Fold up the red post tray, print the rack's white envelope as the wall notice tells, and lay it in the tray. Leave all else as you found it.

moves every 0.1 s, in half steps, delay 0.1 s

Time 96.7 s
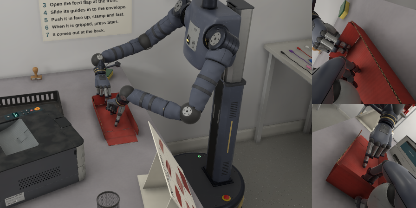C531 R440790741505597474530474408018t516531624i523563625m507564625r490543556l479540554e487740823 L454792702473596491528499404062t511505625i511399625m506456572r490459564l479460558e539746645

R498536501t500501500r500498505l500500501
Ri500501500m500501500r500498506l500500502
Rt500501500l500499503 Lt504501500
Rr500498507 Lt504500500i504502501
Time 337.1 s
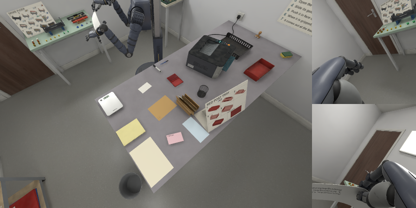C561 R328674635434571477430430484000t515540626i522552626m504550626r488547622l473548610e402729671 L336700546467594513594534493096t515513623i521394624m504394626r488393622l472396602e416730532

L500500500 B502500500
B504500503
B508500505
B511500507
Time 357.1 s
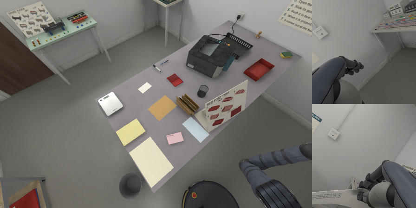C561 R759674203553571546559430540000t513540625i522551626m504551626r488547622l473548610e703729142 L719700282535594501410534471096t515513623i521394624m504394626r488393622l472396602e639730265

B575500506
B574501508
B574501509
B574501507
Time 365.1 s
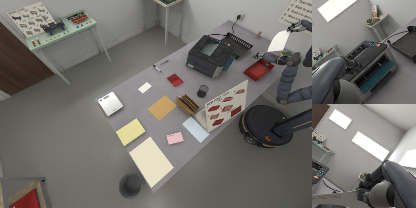C561 R769674514441571538445430546000t513540625i522550626m504552626r488547622l473548610e844729478 L704700453490593534552534422096t515513623i521394624m504394626r488393622l472396602e743730383

R504500501 L503500503
R503500503
hold
hold
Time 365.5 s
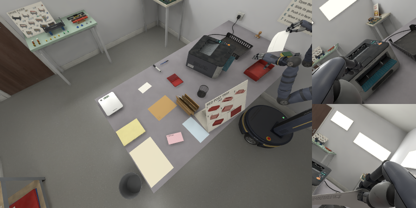C561 R768674514441571538444430545000t513540625i522550626m504552626r488547622l473548610e843729479 L704700453489594534553534422096t515513623i521394624m504394626r488393622l472396602e743730381

hold
hold
hold
B500500500
R500504498498500498500e501498506 L498502500
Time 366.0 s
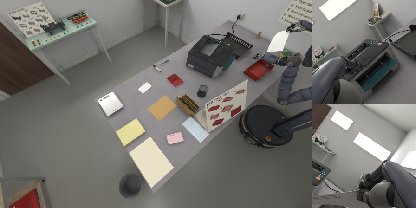C561 R768674514441571538444430545000t513540625i522550626m504552626r488547622l473548610e843729479 L704700453489594534553534422096t515513623i521394624m504394626r488393622l472396602e743730381

R498512498490502494500e507492521 L494508501503500503500
R498520498483506489500e507484531 L487514505505498505500
R497530497476508487500e503480532 L483522508506498507500
R495534495474508483500e497480533 L481524508508498508500
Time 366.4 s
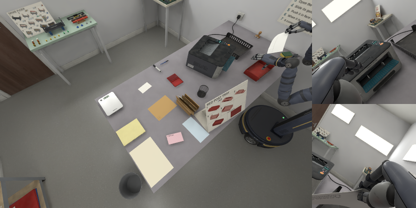C561 R768678514446578533442438553000t513540625i522550626m504552626r488547622l473548610e844727482 L702702454487592536553537424096t515513623i521394624m504394626r488393622l472396602e745731379

R495536497471508482500e495478532 L479526507508496508500
R495536497471508482500e495476530 L477524507508496508500e519510475
R495538497471508482500e497478530 L478524509508496508500e506506464
R495538497471508482500e491482523 L479526509508498508500e501504461
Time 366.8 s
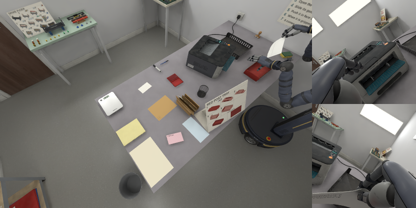C561 R767688512461591515439462570000t513540625i522550626m504552626r488547622l473548610e843722491 L696708456479589541552546428096t515513623i521394624m504394626r488393622l472396602e749734373

R493536497473508482500e487486515 L481526508508498508500
R493536497474508483500e489484515 L479524507508498508500
R496538499472508484500e491486512 L479524509508496508500
R496538499471508482500e490488509 L479524509508496508500
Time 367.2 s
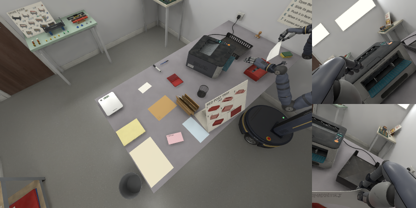C561 R766696511472596500440483578000t513540625i522551626m504552626r488547622l473548610e841719493 L692713457474585545550552431096t515513623i521394624m504394626r488393622l472396602e751735369

R495538497471508482500e492486510 L479526509508498508500
R495538497472508484500e497486515 L477526507508498508500
R496538499472508484500e500486516 L479526507508496508500
R496540499473508482500e497486513 L479524509508496508500
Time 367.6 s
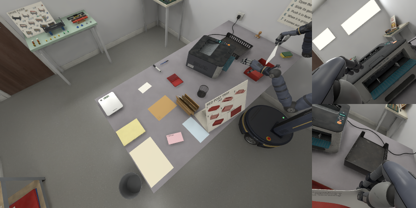C561 R766704510485597480444508583000t513541625i522551626m504552626r488547622l473548610e840716496 L687719460467580550548559435096t515513623i521394624m504394626r488393622l472396602e755736367

R496540499473510482500e496486511 L480524511508498508500
R495544497472510484500e504486516 L479526509508498508500
R495550497474508485500e513488520 L479526507508496508500
R498558498481506488500e527492518 L481524508508496506500
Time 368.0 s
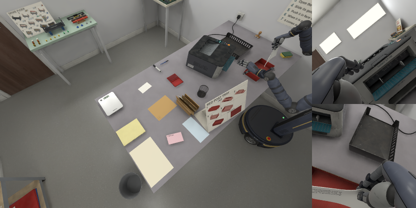C561 R765715508497591458454535581000t513541625i522551626m504552626r488547622l473548610e841713500 L681725462461574554545567441096t515513623i521394624m504394626r488393622l472396602e758738366

R502566498e542498515 L483520508506498507500
R505564495500502502500e549506509 L485516507506498507500
R505552495 L489514505505498505500
R502532498503500503500 L494508501
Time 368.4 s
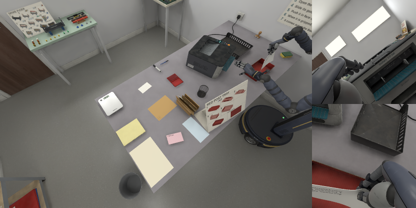C561 R766729507497590456456539581000t513541625i522551626m504552626r488547622l473548610e849714502 L678729464456570557543572445096t515513623i521394624m504394626r488393622l472396602e758738366

R500516498
L498500500
hold
hold
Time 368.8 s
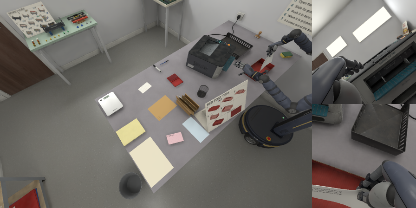C561 R766731507496590456455538581000t513541625i522551626m504552626r488547622l473548610e850715501 L677729464456570557543572445096t515513623i521394624m504394626r488393622l472396602e758737365

hold
R501508494502502502500
R503520487504502501500
R505536487 L502500500
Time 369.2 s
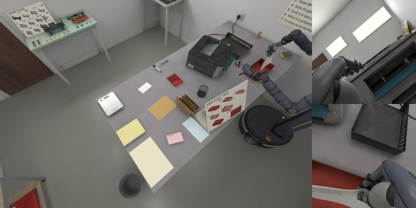C561 R766733506496591458456536582000t513541625i522551626m504552626r488547622l473548610e852716500 L677729464456570557543572445096t515513623i521394624m504394626r488393622l472396602e758737365

R504546491502500502500
R505550493503500503500
R506548490503498503500
R509540486500496502500
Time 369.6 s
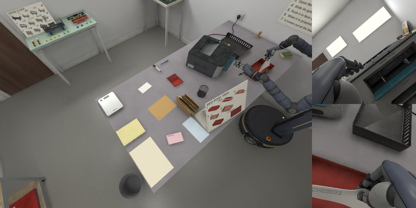C561 R767743504494591460455534583000t513541625i522551626m504552626r488547622l473548610e856720496 L678729464456570557543572445096t515513623i521394624m504394626r488393622l472396602e758737365

R510530481498494502500
R512518479498492502500
R510508481498492502500
R506502490498494502500
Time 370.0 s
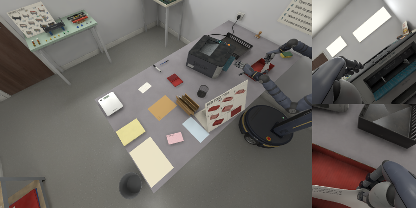C561 R769748500495591458450534580000t513541625i522551626m504552626r488547622l473548610e861722494 L678729464456570557543572445096t515513623i521394624m504394626r488393622l472396602e758737365

hold
hold
hold
Rl500501500
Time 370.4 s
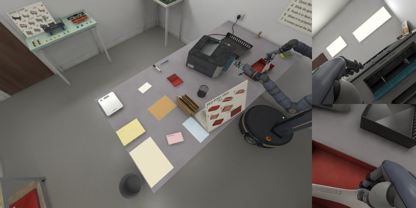C561 R770748499495591458449534579000t513541625i522551626m504552626r488547622l473549610e861722494 L678729464456570557543572445096t515513623i521394624m504394626r488393622l472396602e758737365

Rt502499500i500503501m500504500r499507501l498506501
Rt502485501i500517502m500512500r499521502l497521502
Rt502474500i499527500m500524501r499529500l499528500
Rt500476499m500524500r500527499l502524499
Rt500486498i499515497m500515498r501514498l502513498
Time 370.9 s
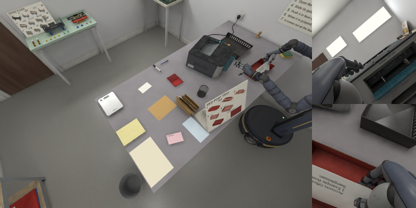C561 R769748499495591458449534579033t515522626i521570628m504570627r486571623l471573611e861722494 L678729464456570557543572445096t515513623i521394624m504394626r488393622l472396602e758737365

Ri500506498l501507499
hold
hold
hold
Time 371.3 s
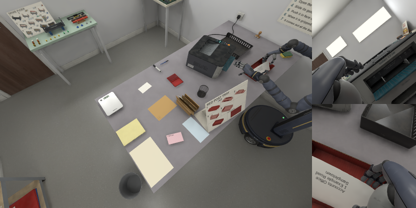C561 R769748499495591458449534579052t515513624i521580625m504580625r487580621l472583610e861722494 L678729464456570557543572445096t515513623i521394624m504394626r488393622l472396602e758737365

hold
R499500496506498501500
R499500494513498501500
R497502495515498503500
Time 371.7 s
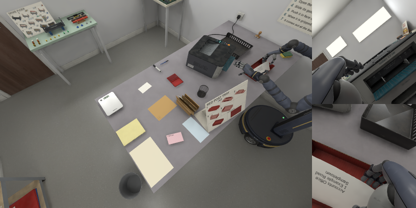C561 R769748499495592461448531580052t515513624i521580625m504580625r487580621l472583610e861722494 L678729464456570557543572445096t515513623i521394624m504394626r488393622l472396602e758737365

R495504497515496505500
R492510502515496503500
R491514504515496503500
R491516504515496503500
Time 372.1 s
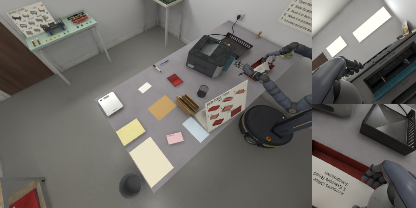C561 R768750500493596473445519581052t515513624i521580625m504580625r487580621l472583610e862723493 L678729464456570557543572445096t515513623i521394624m504394626r488393622l472396602e758737365

R491520504513498505500
R491522504513498505500
R492524502515498503500
R492522502515498503500
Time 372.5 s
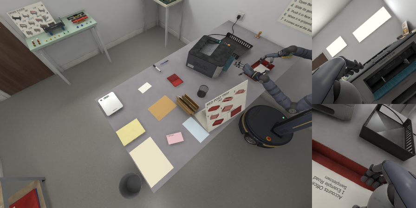C561 R766754501491598482443510582052t515513624i521580625m504580625r487580621l472583610e863724492 L678729464456570557543572445096t515513623i521394624m504394626r488393622l472396602e758737365

R492522502515498505500
R492520502515498505500
R496518499515498503500
R496514499
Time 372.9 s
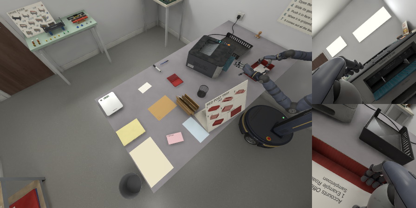C561 R764759502489599495442498581052t515513624i521580625m504580625r487580621l472583610e864726490 L678729464456570557543572445096t515513623i521394624m504394626r488393622l472396602e758737365

R496508501502500502500
R498498502e502494508
R502488500
R503470497
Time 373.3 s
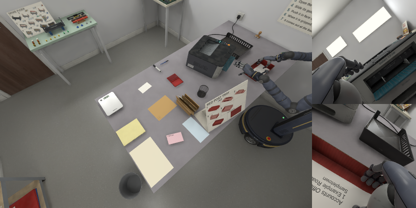C561 R763759502488599496442496581052t515513624i521580625m504580625r487580621l472583610e864725490 L678729464456570557543572445096t515513623i521394624m504394626r488393622l472396602e758737365

R503456495
R505440493
R506426492
R506418490
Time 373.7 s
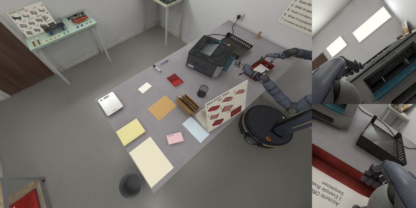C561 R764749501488599496442496581052t515513624i521580625m504580625r487580621l472583610e863724492 L678729464456570557543572445096t515513623i521394624m504394626r488393622l472396602e758737365

R506418490
R503444493
hold
R500498500
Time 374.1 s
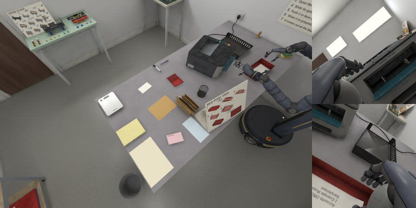C561 R765735499488599496442496581052t515513624i521580625m504580625r487580621l472583610e858722495 L678729464456570557543572445096t515513623i521394624m504394626r488393622l472396602e758737365

hold
hold
Lt514491503i501494498m500498500
Lt545464498i502485493m500488497r499494498l499498499
Lt558434481i504472482m500469489r498482492l497495496
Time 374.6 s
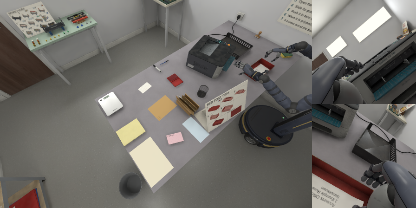C561 R765735499488599496442496581052t515513624i521580625m504580625r487580621l472583610e858722495 L678729464456570557543572445096t536501625i522388622m504389625r488392621l471395602e758737365

Lt539415461i504471478m500460480r496475487l493489491
Lt500421455i504476478m501474486r496473482l491487488
Lt480450471i502488488m501488490r497486489l492486487
Lt482480489m500494494r499494494
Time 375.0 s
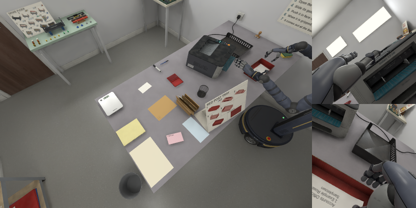C561 R765735499488599496442496581052t515513624i521580625m504580625r487580621l472583610e858722495 L678729464456570557543572445034t568404578i526358599m505351607r483361604l463383592e758737365

Lt491496501i501502502m500502502r500500499l497494493
Lt494506509i502512511m500545522r501522514l500505504
Lt489513515i503518515m500596506r504569516l505541519
Lt480518514i502519513m501599457r507596479l514577501
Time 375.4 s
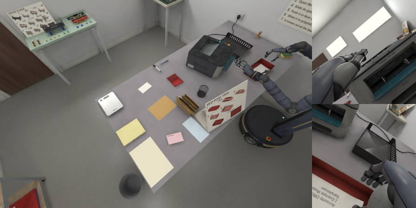C561 R765735499488599496442496581052t515513624i521580625m504580625r487580621l472583610e858722495 L678729464456570557543572445014t556403583i528368609m504380624r484376613l461383592e758737365

Lt478515509i501514508m501557439r506572445l516572464
Lt485509502r503529448l504539451
Lt494503500i500502500m500500487l505506470
Lt500502501i500500499m500499496r500500493l503498490
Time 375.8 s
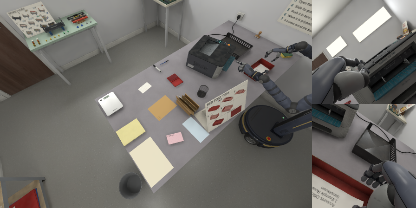C561 R765735499488599496442496581052t515513624i521580625m504580625r487580621l472583610e858722495 L678729464456570557543572445000t533420594i528390623m505460566r490464564l477463558e758737365

R500498500t500497500i500503500m500503500r500504500l500503500 L498502502t500502501r500499495l502499496
R500480500t500489500i500512500m500512500r500512500l500510498e494490512 L495514515498504500500t500502500m500500499
R502458500t500481500i500519500m500520500r500516500l500516495 L491528531498506498500i501497498r500499497l500500499
R507434505502498500500t500479499i500521499m500521500r500521500l500516493 L485546549495508495500
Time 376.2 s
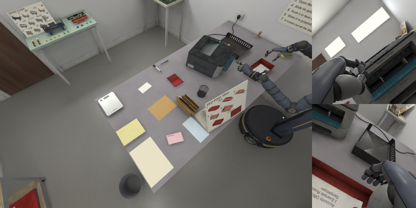C561 R766730499488599496442496581075t515502625i521592626m504592625r487592622l472594607e857720497 L677732467458571557542571443000t533422594i528393624m505460564r490463559l478462554e755736366

R516420509502494502500t500485498m500514500 L480558564492508494500
R539428518507490505500l500505497 L476556565490494494500
R562442527510484508500 L475550561493480495500
R576450534513482511500 L475546551495482497500
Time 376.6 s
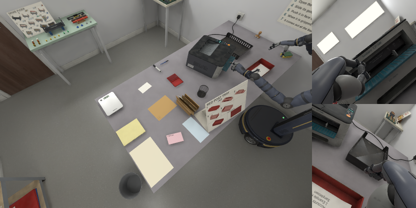C561 R771716502485599499437491577096t515488623i521605624m504606625r487606622l472604602e857716501 L671743479460575553546566440000t533422594i529393624m505460564r490462559l478463554e751735376

R576452536513482511500 L471544533
R566458528512482509500 L466530502
R554464522510484508500 L463514474
R545470518508488506500e579464502 L467504462i500497498
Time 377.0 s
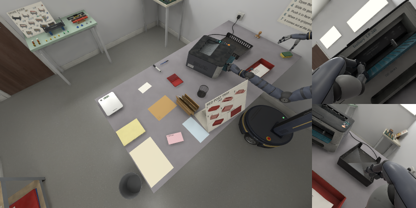C561 R788705510476597507428478565096t515487623i521605625m504606625r487606622l472604602e884708505 L664751482458576549549565442000t533422593i530393624m505460564r490462559l478463554e749732385

R535478517507492505500 L468506460t499501502i499497498
R517490511 L471506464i499496497
R503498503500498500500 L474506469i499496497
L478506476i499496496
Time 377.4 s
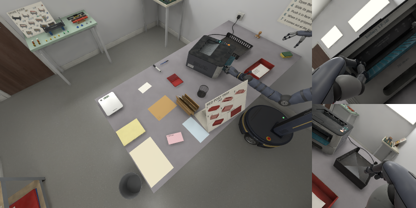C561 R793702512473596509426474561096t515487623i521605625m504606625r487606622l472604602e892704505 L658751475458576549549565442000t533421594i529393624m505460564r490462559l478463554e743731377

L484506483i498496496
L491504490i498496496
Lt500502503i498497496
L506496499i498495496
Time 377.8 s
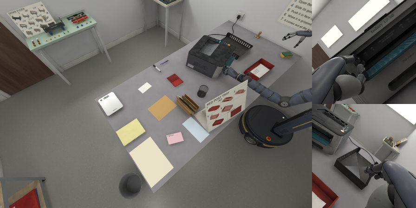C561 R793702513474596508426474562096t515487623i521605625m504606625r487606622l472604602e892704505 L657751473458576549549565442000t532421593i530389619m505460564r490462559l478463554e741730375

L516488498t500503503i498494496
L531476493i498500501
L542466486t500500499i500505504
L548480485505504503500i501506505
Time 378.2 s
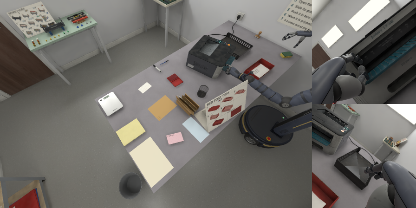C561 R792702512474596508425474561096t515487623i521605625m504606625r487606622l472604602e892704505 L661747472458576549550565442000t532423596i527385617m505460564r490462559l478463554e745732375

L551502490510510506500t500499499i501502502
L544512496510510508500i501501501
L530510497508508506500
L518506500i500501501
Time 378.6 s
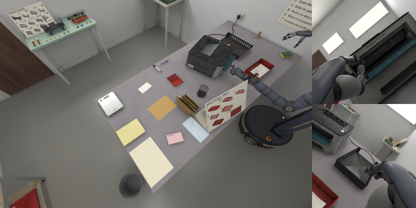C561 R792702512474596508425474561096t515487623i521605625m504606625r487606622l472604602e892704505 L671747470457571556543570443000t532422595i529389621m505460564r490462559l478463554e751735368

hold
hold
hold
hold
hold
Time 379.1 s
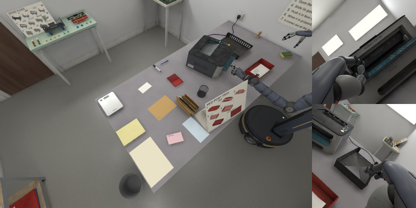C561 R792702512474596508426474562096t515487623i521605625m504606625r487606622l472604602e892704505 L673748470458571557542571443000t532422595i529390622m505460564r490462559l478463554e751735366

L510504498495500495500
L518506496488498491500
L521508495483498488500
L521512495483498488500
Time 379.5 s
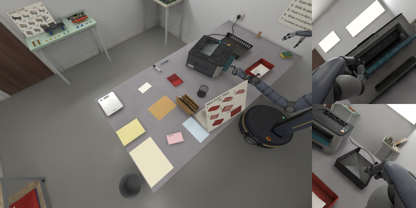C561 R792702512474596508425474562096t515487623i521605625m504606625r487606622l472604602e892704505 L675749470461576552546565440000t532422595i529390622m505460564r490462559l478463554e754736367

L515532494490498492500e510504500
L505548497e500500490
L495546503
L488534509
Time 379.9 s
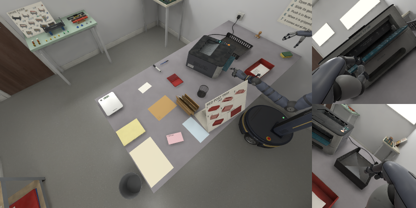C561 R792702512474596508426474562096t515487623i521605625m504606625r487606622l472604602e892704505 L678757469464581547549559436000t532422595i529390622m505460564r490462559l478463554e756737368

L479514515
L476498520
L486482511
L498474500
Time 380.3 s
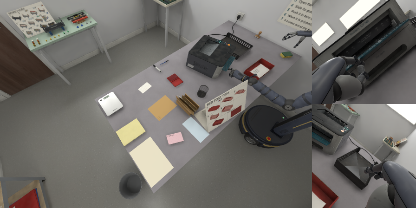C561 R792702513474596508426474562096t515487623i521605625m504606625r487606622l472604602e892704505 L674758472464581547549559436000t532422595i529391622m505460564r490462559l478463554e752735371

L500466498
L498464502i500499499
L494462508
L486464511
